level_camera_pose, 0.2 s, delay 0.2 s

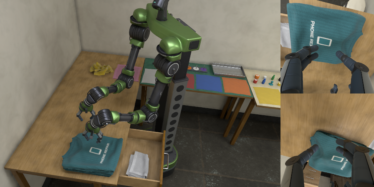R -318 1155 1054, -9 100 -2, 97 9 22, 45, tips 0 -32 146, 12 31 146, -12 31 147. L -246 1155 882, -9 100 1, -99 -9 6, 45, tips 0 32 146, 12 -31 147, -12 -31 147. Base. Camera 2113, 3 65 76, 100 -5 0
R420789513491600498597509522045t500500500i500500500m500500500 L438789471491600501401491506045t500500500i500500500m500500500 B500500500

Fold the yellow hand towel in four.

R421789513491600498597509522046m500501500 L439789471491600501401491506045m500501500 B510484357
